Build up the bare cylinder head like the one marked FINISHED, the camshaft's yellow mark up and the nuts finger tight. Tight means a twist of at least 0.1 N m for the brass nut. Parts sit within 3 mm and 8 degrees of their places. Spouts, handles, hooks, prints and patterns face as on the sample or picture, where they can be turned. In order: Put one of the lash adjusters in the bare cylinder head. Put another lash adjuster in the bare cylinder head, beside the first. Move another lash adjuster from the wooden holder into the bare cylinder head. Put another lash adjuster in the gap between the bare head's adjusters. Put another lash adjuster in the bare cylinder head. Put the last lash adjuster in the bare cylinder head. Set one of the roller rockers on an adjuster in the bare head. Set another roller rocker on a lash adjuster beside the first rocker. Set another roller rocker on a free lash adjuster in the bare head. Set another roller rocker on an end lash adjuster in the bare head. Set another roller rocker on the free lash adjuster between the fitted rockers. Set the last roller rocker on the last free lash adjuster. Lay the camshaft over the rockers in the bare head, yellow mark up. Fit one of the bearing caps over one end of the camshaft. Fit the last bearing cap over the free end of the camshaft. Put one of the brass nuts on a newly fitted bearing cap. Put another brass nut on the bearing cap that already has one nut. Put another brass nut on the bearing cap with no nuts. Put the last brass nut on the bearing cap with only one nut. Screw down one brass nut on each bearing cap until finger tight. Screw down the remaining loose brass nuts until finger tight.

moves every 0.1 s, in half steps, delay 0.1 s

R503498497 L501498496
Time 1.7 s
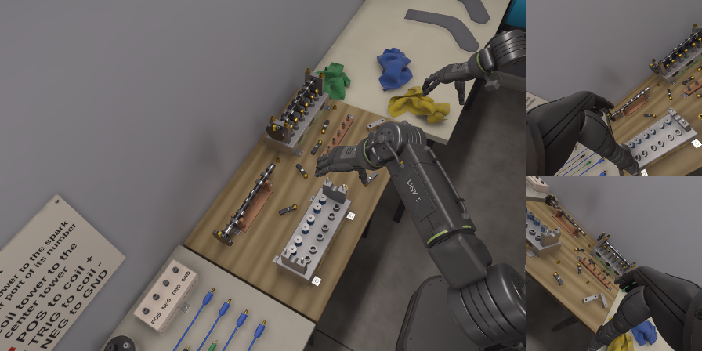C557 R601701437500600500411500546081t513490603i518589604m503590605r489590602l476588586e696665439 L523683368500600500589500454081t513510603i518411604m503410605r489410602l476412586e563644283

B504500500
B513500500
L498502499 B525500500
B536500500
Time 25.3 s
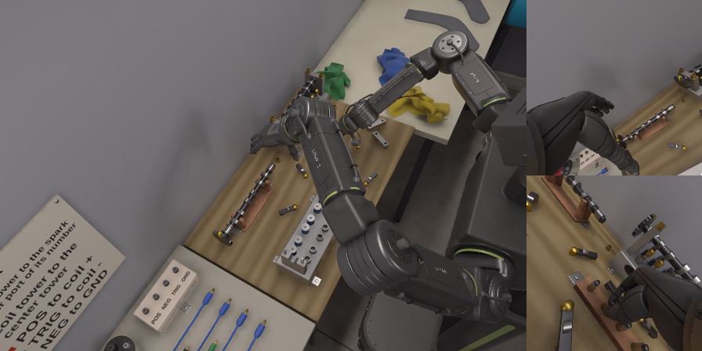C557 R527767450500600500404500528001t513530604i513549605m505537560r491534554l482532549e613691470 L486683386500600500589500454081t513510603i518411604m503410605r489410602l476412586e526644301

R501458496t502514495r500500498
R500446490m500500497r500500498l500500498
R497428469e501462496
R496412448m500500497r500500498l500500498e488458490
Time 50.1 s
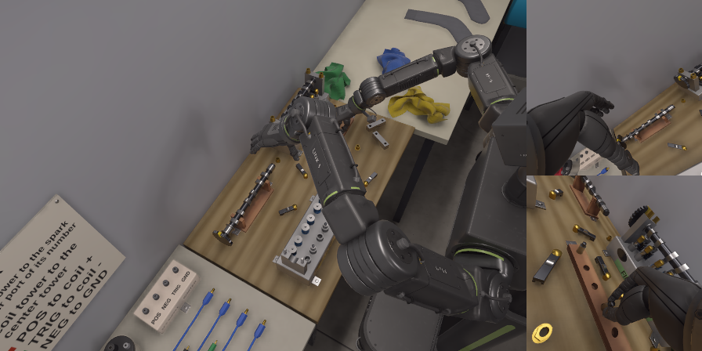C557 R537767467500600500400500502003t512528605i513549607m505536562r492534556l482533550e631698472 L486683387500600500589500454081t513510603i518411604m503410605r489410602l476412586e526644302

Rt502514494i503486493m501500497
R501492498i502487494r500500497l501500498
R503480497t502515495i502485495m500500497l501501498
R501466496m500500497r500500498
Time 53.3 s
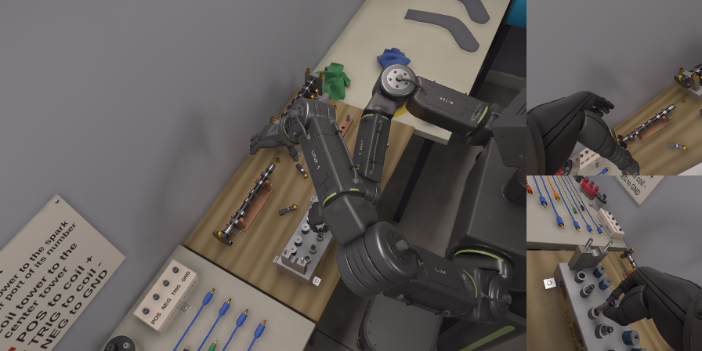C557 R511747363500600500400500502002t513529604i515548606m506538553r491535547l482535543e564682430 L486683386500600500589500454081t513510603i518411604m503410605r489410602l476412586e526644301

hold
hold
hold
hold
hold
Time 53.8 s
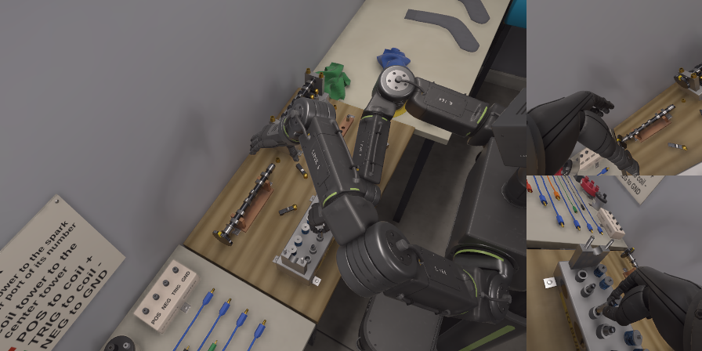C557 R511748363500600500400500502002t513529604i515548606m506538553r491535547l482535543e564683430 L486683386500600500589500454081t513510603i518411604m503410605r489410602l476412586e526644301

R503498503
R505498504
R505498504
hold
hold
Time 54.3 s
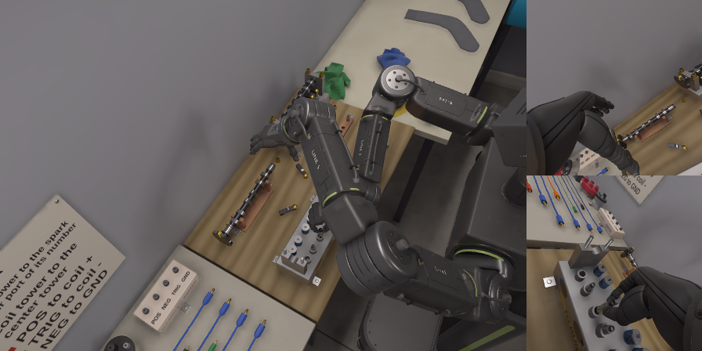C557 R512748364500600500400500502002t513529604i515548606m506538553r491535547l482535543e564683431 L486683386500600500589500454081t513510603i518411604m503410605r489410602l476412586e526644301

hold
R503502500500500503500
R503506500501500506500
R504510501501500508500
R504510501
R503510503
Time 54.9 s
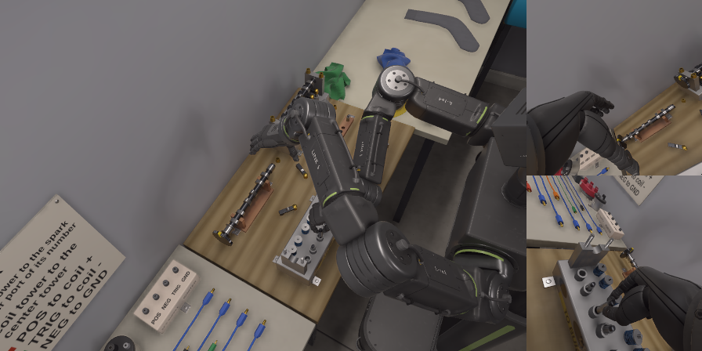C557 R512748364497600500400497502002t513529604i515548606m506538553r491535547l482535543e564683431 L486683386500600500589500454081t513510603i518411604m503410605r489410602l476412586e526644301

R502510501
R502510501
R503510500
R503514500
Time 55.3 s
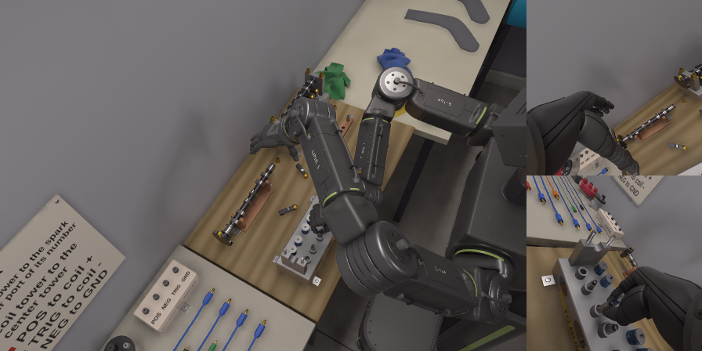C557 R512750364496600500400496502002t513529604i515548606m506538553r491535547l482535543e564685431 L486683386500600500589500454081t513510603i518411604m503410605r489410602l476412586e526644301

R503516500
R503516500
R503514500
R503510500
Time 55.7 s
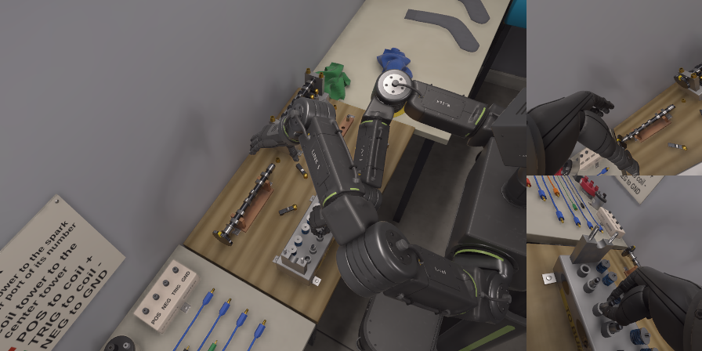C557 R512753364496600500400496502002t513529604i515548606m506538553r491535547l482535543e563686431 L486683386500600500589500454081t513510603i518411604m503410605r489410602l476412586e526644301

hold
hold
hold
R503500500t502510497i501488496r500501500
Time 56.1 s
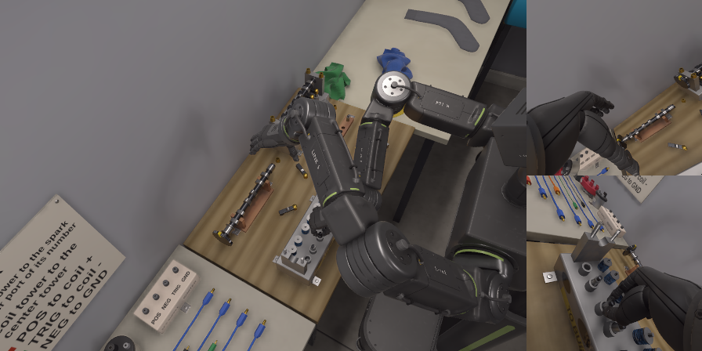C557 R512755364496600500400496502002t513529604i515548606m506538553r491535547l482535543e563687431 L486683386500600500589500454081t513510603i518411604m503410605r489410602l476412586e526644301

R503502500t501503499i500496499r500501500
Rt500499500i500501500r500499500e500496500
Rt500499500i500501500r500499500
R502500501t500498500i500502500
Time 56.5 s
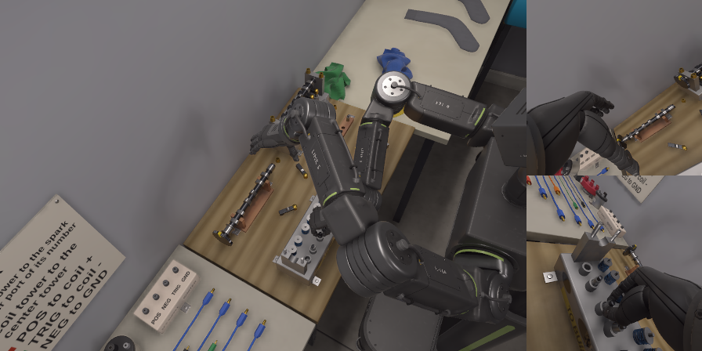C557 R512755364496600500400496502003t513528604i515549606m506538553r491536547l482535543e563687431 L486683386500600500589500454081t513510603i518411604m503410605r489410602l476412586e526644301

R502494501t500498500i500502500
R503482500t500494500i500507499m500499501r500500501l500499501
R503468503t500493500i499509499m500499505r500498502
R504452514499502502500t500495500i499507499m500498506r500499505l501498504
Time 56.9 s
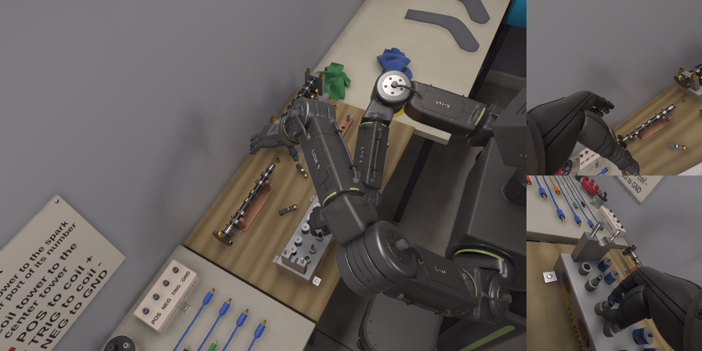C557 R512754364496600500400496502007t513525604i515552606m506538553r491535547l482535543e563686431 L486683386500600500589500454081t513510603i518411604m503410605r489410602l476412586e526644301

R506440531496506502500t499498500i498503500m500499506r500499504l500499503
R511432560493508499500m500500505l501499505e546462558
R515430587490508500500r500500502e563462574
R518430605490510500500l501499503
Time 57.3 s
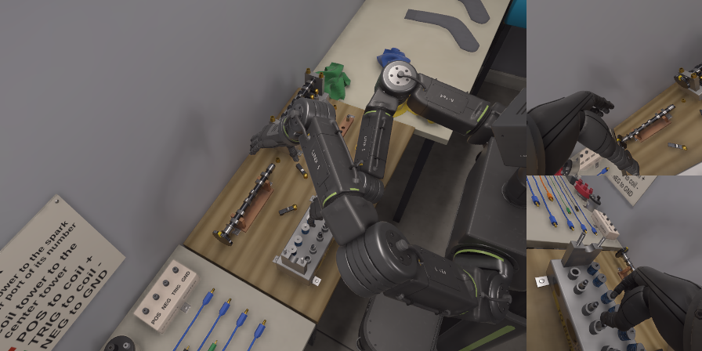C557 R512745368496600499400496505015t513520604i513558606m506536560r491534552l482533547e567681435 L486683386500600500589500454081t513510603i518411604m503410605r489410602l476412586e526644301

R519434613490510500500m499500501r500500502
R520444619490510500500r500500502l500500501
R519454623490510500500e599496581
R520470627490510500500m500500501e601504572
